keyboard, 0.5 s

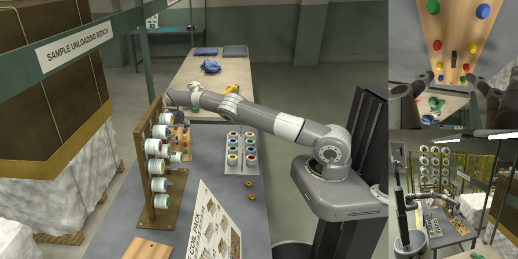R -150 803 1396, -3 92 40, -100 0 -8, 73, tips 0 -57 176, 30 125 156, 0 39 178, -30 125 157. Base. Camera 902, -3 50 87, 100 5 0

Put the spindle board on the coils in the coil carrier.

> a2 f3 s1 e1 x30 thumb 0 16 0 middle 0 -6 0
